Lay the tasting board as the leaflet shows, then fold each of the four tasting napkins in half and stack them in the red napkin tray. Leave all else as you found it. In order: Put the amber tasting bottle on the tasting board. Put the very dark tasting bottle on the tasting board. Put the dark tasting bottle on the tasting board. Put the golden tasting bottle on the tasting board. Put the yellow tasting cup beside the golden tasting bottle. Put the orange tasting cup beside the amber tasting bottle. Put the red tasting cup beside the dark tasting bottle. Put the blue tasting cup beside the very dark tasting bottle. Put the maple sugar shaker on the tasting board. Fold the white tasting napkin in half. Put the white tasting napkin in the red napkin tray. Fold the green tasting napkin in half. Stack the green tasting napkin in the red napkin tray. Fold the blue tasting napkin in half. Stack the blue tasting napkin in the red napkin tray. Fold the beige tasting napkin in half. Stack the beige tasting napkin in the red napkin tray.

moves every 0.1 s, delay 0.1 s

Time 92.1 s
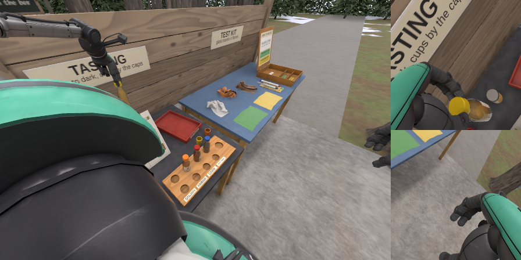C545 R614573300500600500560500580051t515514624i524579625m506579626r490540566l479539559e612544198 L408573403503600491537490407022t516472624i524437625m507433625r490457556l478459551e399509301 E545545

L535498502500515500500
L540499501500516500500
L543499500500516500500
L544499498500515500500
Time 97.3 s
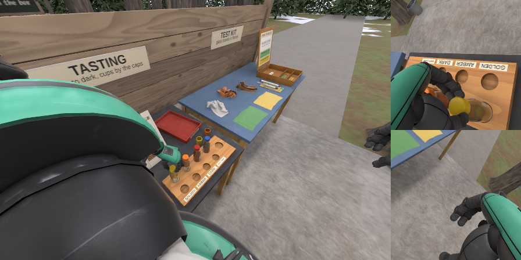C545 R614573300500600500560500580051t515514624i524579625m506579626r490540566l479539559e612544198 L471642328489599500401489499022t515472624i524437625m507433625r490457556l478459551e399529312 E545545

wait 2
L500500500t501485496i499508498m499508497
Lt499500500i500501500m500501500
Lt500501500i500499500m500499500
Lt500501500i500498500m500498500
Lt500501500i500497500m500498500
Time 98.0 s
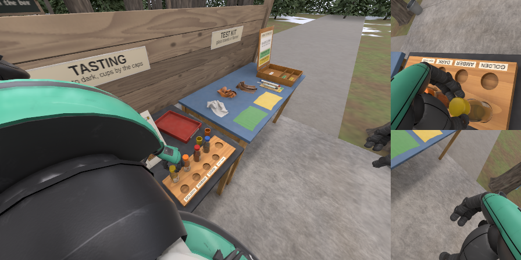C545 R614573300500600500560500580051t515514624i524579625m506579626r490540566l479539559e612544198 L471643328489599501401489500026t515475625i524436626m507432625r490457556l478459551e399529313 E545545

Lt500502500i500497500m500497500
Lt501508500i500491500m500492500r500501502l500501501
Lt501514499i500486500m500487500r500502506l501502505
Lt500512500i500487500m500488500r500501505l500501504
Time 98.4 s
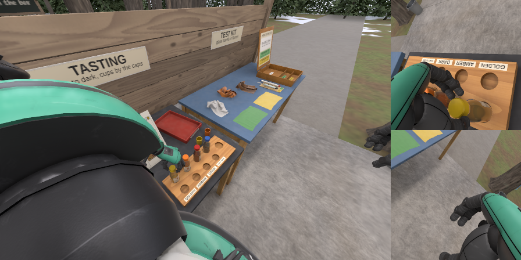C545 R614573300500600500560500580051t515514624i524579625m506579626r490540566l479539559e612544198 L471643328489599501401489500037t515480625i524429626m507426625r490458557l478459552e399530313 E545545

Lt500507500m500494500r500501503l500501502
Lm500499500r500500502l500500502
Lr500500502
Lr500500502
Lr500500502l501500502
Lr500500502
